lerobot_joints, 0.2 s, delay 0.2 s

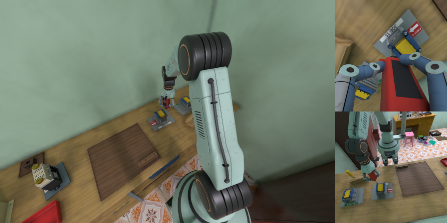R joints 19 29 96 4 47 -33, 511 -173 216, 8 0 -100, 98 20 8, 36, tips 0 -19 144, 30 7 145, -20 19 145. Torso joints 316. Base. Camera 32 164 768, 56 -39 -73, -58 -82 0
{"j1.pos": 19.4, "j2.pos": 29.5, "j3.pos": 95.6, "j4.pos": 4.1, "j5.pos": 46.7, "j6.pos": -33.4, "grip.pos": 25, "thumb_x.pos": 0.0, "thumb_y.pos": -19.0, "thumb_z.pos": 143.7, "index_x.pos": 29.9, "index_y.pos": 7.2, "index_z.pos": 144.7, "middle_x.pos": -20.2, "middle_y.pos": 18.7, "middle_z.pos": 145.0, "t1.pos": 316.4, "forward.pos": 0.0, "left.pos": 0.0, "turn_left.pos": 0.0}

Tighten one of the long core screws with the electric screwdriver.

{"j1.pos": 20.1, "j2.pos": 30.4, "j3.pos": 94.8, "j4.pos": 5.8, "j5.pos": 47.7, "j6.pos": -48.5, "grip.pos": 14, "thumb_x.pos": 0.0, "thumb_y.pos": 0.3, "thumb_z.pos": 133.3, "index_x.pos": -7.1, "index_y.pos": -3.8, "index_z.pos": 126.7, "middle_x.pos": 6.6, "middle_y.pos": -3.6, "middle_z.pos": 126.9, "t1.pos": 316.0, "forward.pos": 0.0, "left.pos": 0.0, "turn_left.pos": 0.0}
